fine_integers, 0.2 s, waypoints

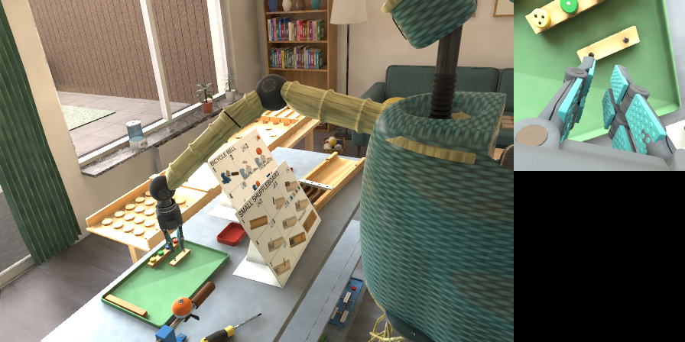R 848 110 101, 1 -3 -100, -58 -81 2, 21. Base. Camera -88 845 928, 53 -72 -44, -82 -56 -8
84763,11025,10129,29662,-9510,278,2104,0,0,0

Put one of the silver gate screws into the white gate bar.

85335,12475,5681,29840,-9423,64,2104,10,6,7
